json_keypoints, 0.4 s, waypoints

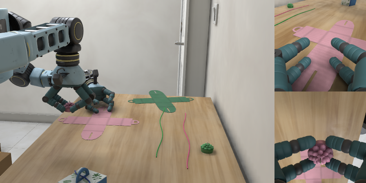R 383 -97 947, 0 -1 -100, -100 -2 0, 12, tips 19 -13 108, 19 15 108, -19 14 108, -19 -15 108. L 407 183 877, 48 -85 -21, -87 -49 1, 32, tips 19 24 131, 19 -24 131, -19 -24 131, -19 24 131. Base. Camera 657 -867 1237, -11 96 -27, 99 12 1
{"right": {"points": [383.3, -96.7, 1067.1, 398.8, -97.1, 947.1, 367.1, -97.6, 947.1], "thumb": [18.6, -13.3, 107.9], "index": [18.6, 14.6, 107.8], "middle": [-18.6, 14.4, 107.9], "ring": [-18.6, -14.7, 107.7]}, "left": {"points": [349.3, 285.5, 902.2, 384.8, 170.6, 877.3, 429.7, 196.2, 877.0], "thumb": [18.6, 24.1, 130.7], "index": [18.6, -23.8, 130.7], "middle": [-18.6, -23.9, 130.9], "ring": [-18.6, 24.0, 131.1]}, "base": [0.0, 0.0, 0.000]}

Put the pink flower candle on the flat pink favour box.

{"right": {"points": [384.2, -97.0, 1066.8, 398.0, -97.4, 946.7, 369.4, -97.8, 946.8], "thumb": [18.6, -12.0, 107.8], "index": [18.6, 13.2, 106.8], "middle": [-18.6, 12.3, 106.9], "ring": [-18.6, -13.0, 106.5]}, "left": {"points": [385.8, 227.8, 900.7, 421.0, 112.9, 875.7, 466.1, 138.5, 875.3], "thumb": [18.6, 24.2, 130.5], "index": [18.6, -23.9, 130.6], "middle": [-18.6, -24.4, 131.2], "ring": [-18.6, 24.7, 131.1]}, "base": [-0.1, 0.0, 0.000]}
